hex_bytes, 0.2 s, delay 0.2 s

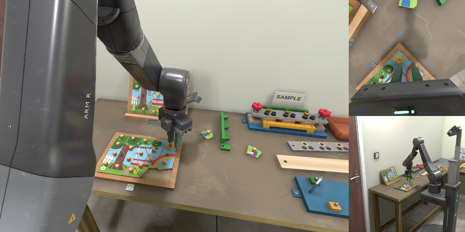R 9 469 483, 0 100 0, 67 0 -75, 23. Base. Camera 1331, 1 60 80, 100 -2 0

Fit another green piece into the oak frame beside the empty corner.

A2D83E7FE800800800C9B800800800
